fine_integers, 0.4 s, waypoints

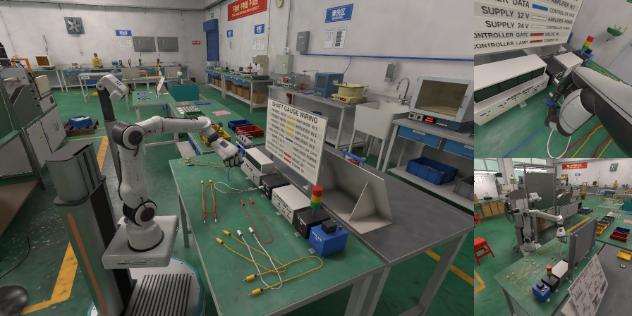R 507 308 941, 21 22 -95, 75 -66 2, 0, tips 24 50 154, 26 80 156, 9 64 89, -15 61 79, -31 59 72. Base. Camera 469 -904 1554, 4 91 -42, 100 -4 0
50658,30798,94052,-27252,-12438,-4378,23,2426,5041,15402,2583,8028,15622,895,6361,8909,-1468,6078,7903,-3146,5929,7179,0,0,0

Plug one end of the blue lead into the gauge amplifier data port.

54122,29174,87909,-29744,-6687,-4556,29,2702,6287,14811,2779,6986,15088,896,6365,8903,-1418,6048,7933,-3026,5921,7231,-1,0,0
